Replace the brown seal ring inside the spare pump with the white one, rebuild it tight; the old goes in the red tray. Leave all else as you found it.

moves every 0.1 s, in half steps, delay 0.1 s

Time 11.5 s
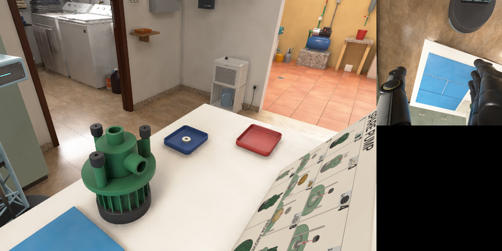C531 R372533277500600499535500594152t500408676i530590678m500590678r470590678e320413367

hold
Ri500503499r500503499
Ri500513494r500513494
Ri500520490r500520490
Ri500528483r500528483
Ri500522485r500522485
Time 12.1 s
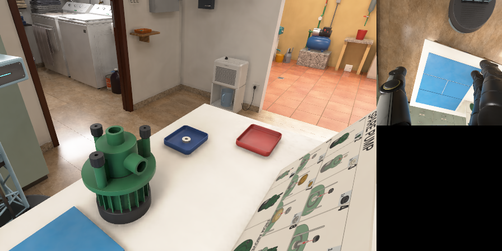C531 R372533277500600499535500594152t500408676i530605671m500590678r470605671e320413367

Ri500512491r500512491
Ri500506494r500506494
hold
Ri500503497r500503497
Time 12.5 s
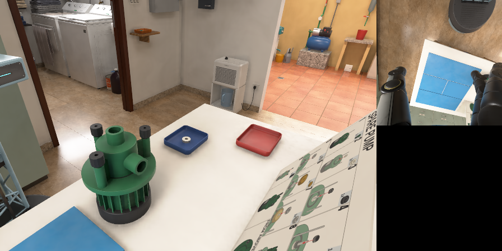C531 R372533276500600499535500594152t500407676i530622660m500590678r470622660e320413367

Ri500503497r500503497 B500500503
Ri500503497r500503497 B500500513
Ri500503497r500503497 B500500526
R504500502i500503497r500503497 B500500538
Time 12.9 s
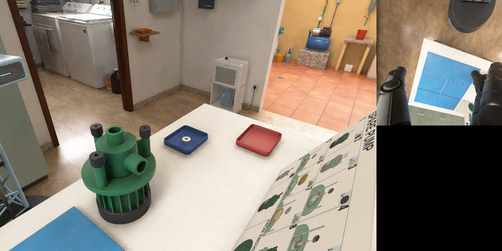C531 R375533278501600500533500594152t500407676i530619662m500590678r470619662e321413367

Ri500503497r500503497 B500500549
Ri500506495r500506495 B500500559
R501500503 B500500567
Ri500508493r500508493 B500500572
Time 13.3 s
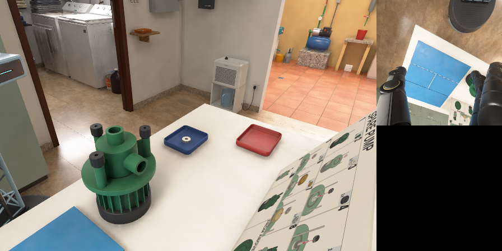C531 R396533292500600500519500598152t500407676i530620661m500590678r470620661e328413371

Ri500503497r500503497 B500500574
R500498500 B500500575
B500500573
B500500568
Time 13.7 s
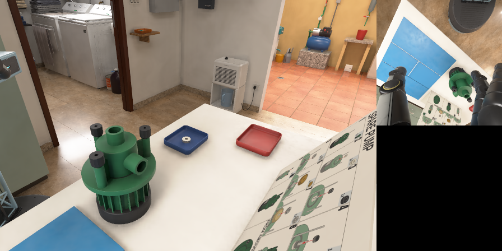C531 R420533316500600500497500600152t500407676i530624657m500590678r470624657e337413378

B500500561
B500500553
B500500543
R498500499 B500500530
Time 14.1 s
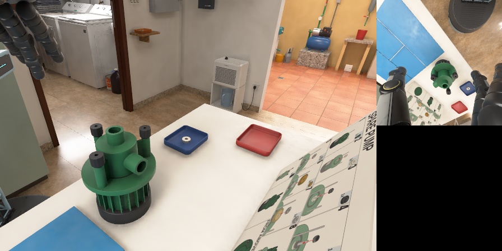C531 R436533339500600500480501598152t500407676i530624657m500590678r470624657e343413386

B500500517
R498500495 B503500506
B514500501
B530500499
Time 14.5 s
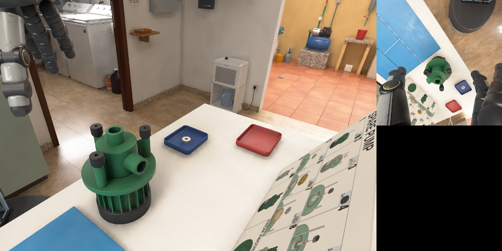C531 R439533344501600500476501597152t500407676i530624657m500590678r470624657e345413389

B545500499
B552500499
B553500500
B546500500
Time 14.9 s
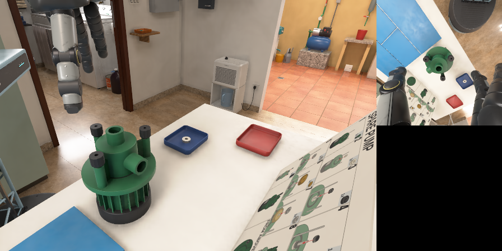C531 R458533349501600500476500597152t500407676i530624657m500590678r470624657e361413393

B534500500
B518500500
R494498499 B506500495
B500500485
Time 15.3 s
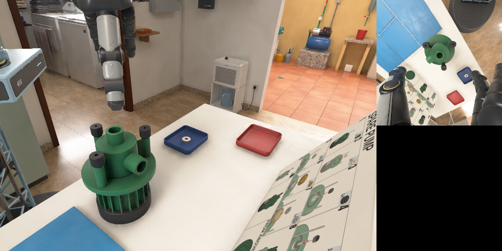C531 R469533351500600500476500597152t500407676i530624657m500590678r470624657e375413396

B499500472
R501500498 B500500460
R499500497 B500500449
R499500497 B500500439
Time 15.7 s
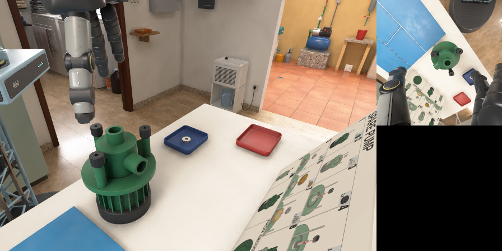C531 R462533339500600499485501599152t500407676i530624657m500590678r470624657e373413393

B499500432
B500500427
R498500499 B500500425
B500500426
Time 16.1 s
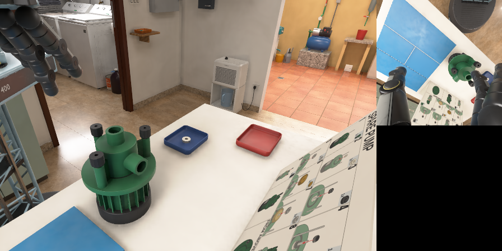C531 R442533314500600500505500600152t500407676i530624657m500590678r470624657e366413385

B500500428
B500500433
B500500440
B500500449
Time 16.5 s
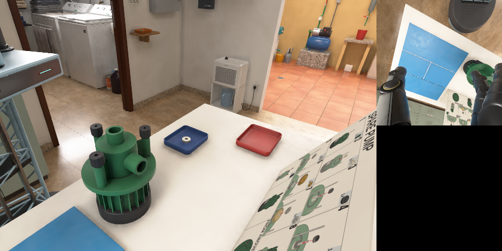C531 R417533292500600500525500597152t500407676i530624657m500590678r470624657e357413377

B500500460
R502500501 B500500472
R503498504 B500500486
R505498504
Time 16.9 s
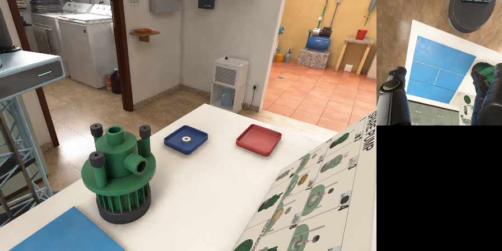C531 R403533284501600500535500594152t500407676i530624657m500590678r470624657e351413374

R504500502
hold
hold
hold
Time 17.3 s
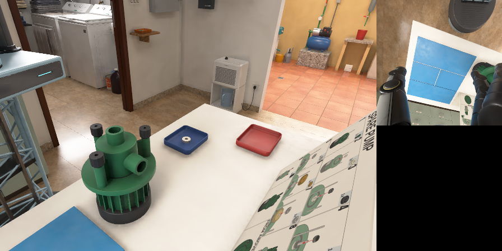C531 R403533284500600500535500594152t500407676i530624657m500590678r470624657e351413374

R501498503
R504488506500502500500t500504500m500496500
R511476514500508500500t500507500m500493500
R529468533500518500500t500510500m500490500
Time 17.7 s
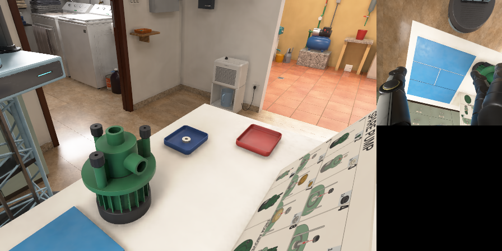C531 R403532285500600500536500593152t500410676i530624657m500588678r470624657e351413375

R545468554502528501500t500510499m500490499
R562474575503536499500t500510499m500490499
R572482587503544499500t500508500m500490500
R577490595503548499500t500507500m500490500
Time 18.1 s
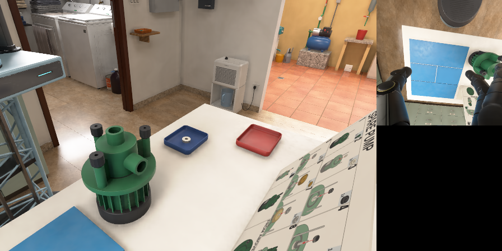C531 R414526297501600500556499583129t500422676i530624657m500574678r470624657e353410382

R581496597503548499500t500506500m500489500
R581502597503548499500t500507500m500489500
R579506596501548498500t500507500m500489500
R579510596502548496500t500508500m500495500
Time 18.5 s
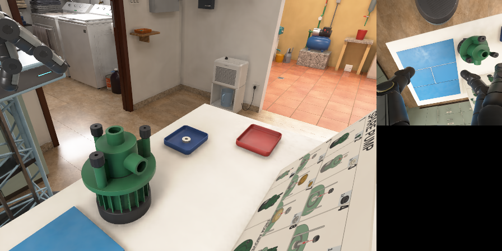C531 R430526317501600501581499558109t500429676i530624657m500562678r470624657e356408391

R579514596502548496500t500508500m500495500
R578520594502548496500t500509500m500495500
R577526591502548496500t500509499
R570534586502544496500t500501500m500495500
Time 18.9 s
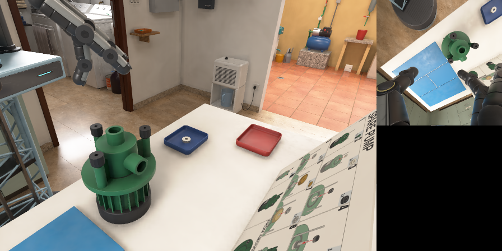C531 R447529337503600500597497526094t500438676i530624657m500555678r470624657e359408396

R563540578502538496500t500512500i500496504m500476498r500496504
R548544558502528496500t500499500i500501500m500500501r500501500
R531542539501518498500t500502500m500505500
R516532518501510498500t500502500m500510501
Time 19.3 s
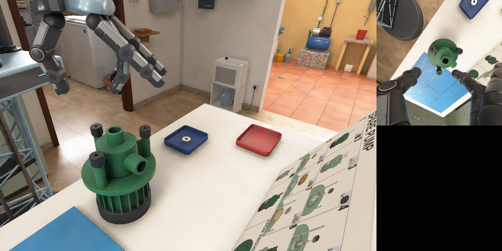C531 R459538352505600500600495501078t500444676i530624658m500544678r470624658e366409395

R506520507t500502500m500505500
R500508500m500502500
R498502499
hold
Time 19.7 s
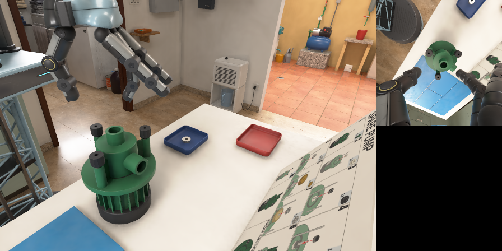C531 R460541353505600500600495498084t500445676i530624658m500552678r470624658e368410394

hold
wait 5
R496496503500530500500t500503500m500497500
R493494506500562500500t500507500m500493500
R492496507500578500500t500510500m500490500
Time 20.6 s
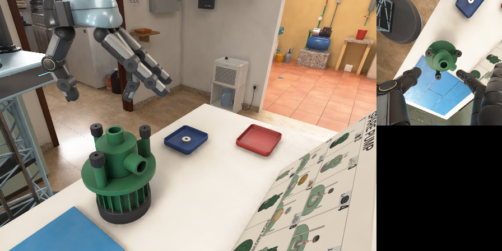C531 R460541353505600500599495491084t500445676i530624658m500552678r470624658e368410394

R491502509500580500500t500511500m500489500
R491506509499582502500t500512500m500488500e498498508
R491506509499582502500t500512500m500488500
R492504507500582500500t500512500m500488500
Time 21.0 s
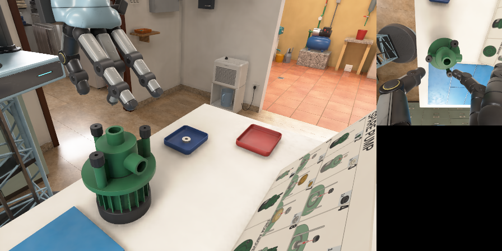C531 R458541355504600497578495437061t500456676i530624658m500540678r470624658e367409398

R494506508500580500500t500512500m500489500
R493506510500580500500t500506500m500494500
R491508509500582500500t500506500m500496500
R492510507500582500500t500506498i500499500m500491497r500499500
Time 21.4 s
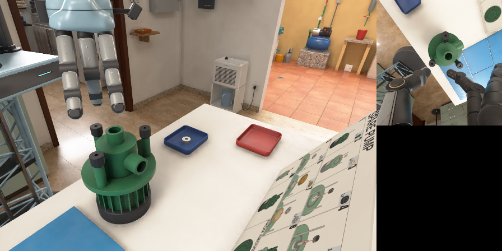C531 R457542357502600496529495405036t500468676i530624658m500527678r470624658e368409400

R492510507500582500500t500503500i500501499m500499500r500501499
R492512507500582500500i500502498r500502498
R491512509500584500500i500503497r500503497
R491512509500584500500i500504496r500504496
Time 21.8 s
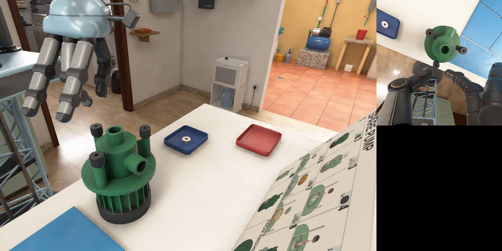C531 R455545358499600496470496405029t500472676i530622660m500524678r470622660e370409401

R494516508500584500500
R492518507499586502500
R492524507499584502500
R492530507500578500500
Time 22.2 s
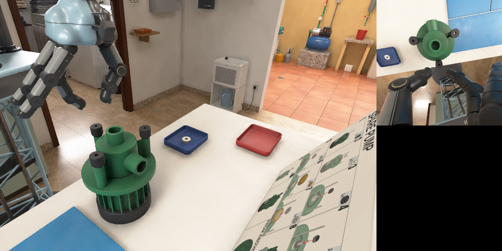C531 R453548360497600497420496440030t500472676i530622660m500526678r470622660e372409402

R493526506500556500500
R496518503500528500500
R499508502
R500504500
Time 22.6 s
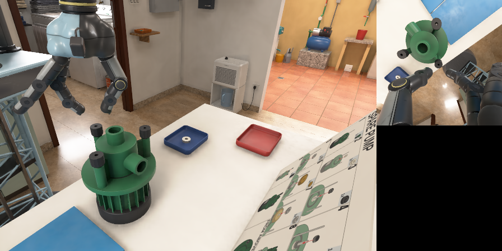C531 R452553361496600499403496478030t500472676i530622660m500526678r470622660e375410402

R500500500500500500500
hold
hold
R500510496
R499522493
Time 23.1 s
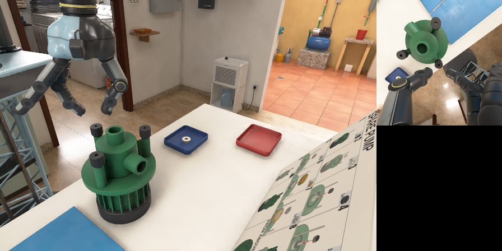C531 R452553361496600499402496478030t500472676i530622660m500526678r470622660e375410402

R499534493e517508482
R499536497
R498532499
R500524500
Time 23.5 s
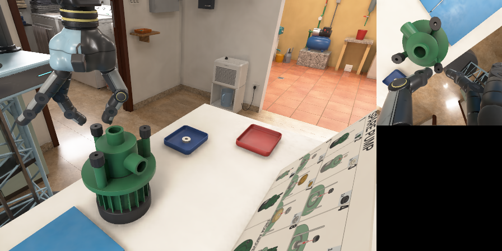C531 R452559360496600499402496478030t500472676i530622660m500526678r470622660e379412399

R500512500
hold
R500500500
hold
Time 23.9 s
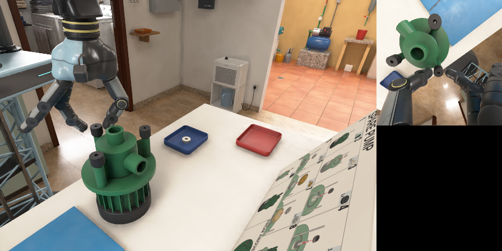C531 R452563360496600499402496478030t500472676i530622660m500526678r470622660e381413398

hold
hold
Rt500504500i500503497m500496500r500503497
Rt500506500m500494500
hold
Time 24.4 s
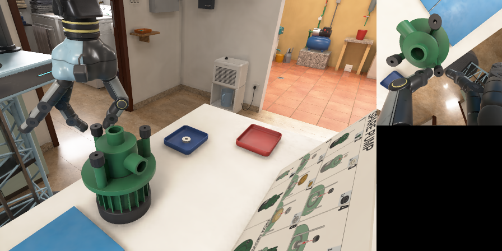C531 R452563360496600499402496478027t500474676i530621660m500524678r470621660e381413398

Rt500501500m500494500
Rt500503499m500496499
Rt500508497i500501499m500489496r500501499
Rt500513495i500497502m500483493r500497502
Rt500515495i500494505m500481492r500494505
R500500500500478500500i500493505r500493505
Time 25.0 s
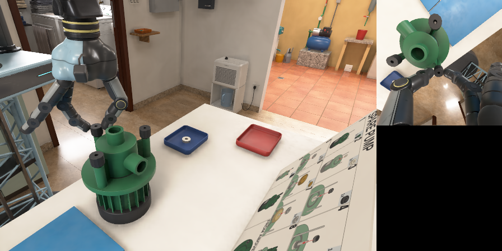C531 R452563360496600499402496478020t500476676i530618663m500520678r470618663e381413398

R500498500500442500500i500495503r500495503
R498498499499416502500i500496503r500496503
R500498500496406505500i500493504r500493504
R499500502493404506500
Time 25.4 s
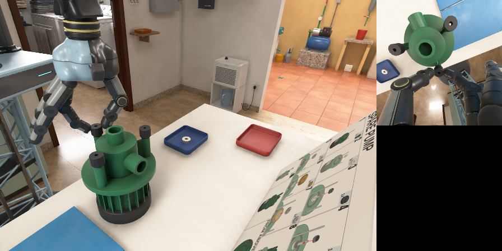C531 R452563360496600497416495446019t500477676i530610668m500519678r470610668e380413397

R499500502491402505500i500496502r500496502
R498500499493404506500i500495503r500495502
R496500498496410503500i500494503r500494503e479496493
R496500498500416500500
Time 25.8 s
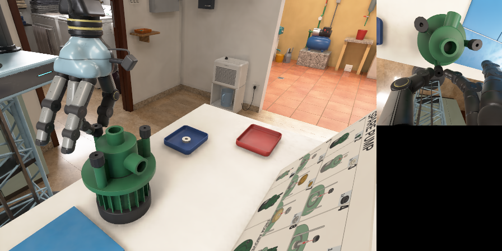C531 R452563360497599489472489405019t500477676i530604672m500519678r470604672e378412397

R497500496500420500500r500494503
R497500496500422500500i500497501
R497500496500422500500
R497500496501424498500i500497501r500498501
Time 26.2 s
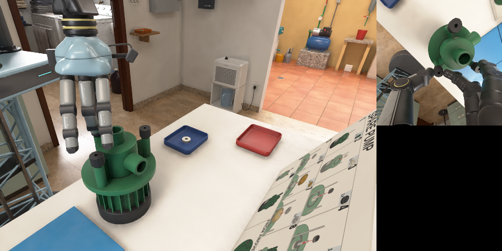C531 R452563361503599488530488406019t500477676i530598675m500519678r470597676e374411395

R497500496501426498500
R497500496500426500500
R499500497500426500500e483502470
R499500497502426501500
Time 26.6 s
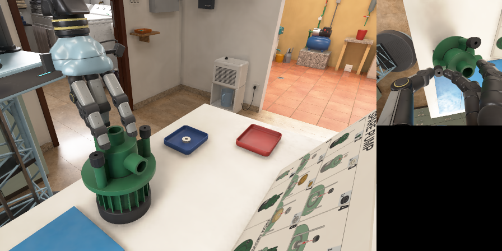C531 R452563361509599492576488436019t500477676i530595676m500519678r470595676e370411393

R500500496503426499500
R499500497501424498500
R500500496500424500500
R502500496502422501500
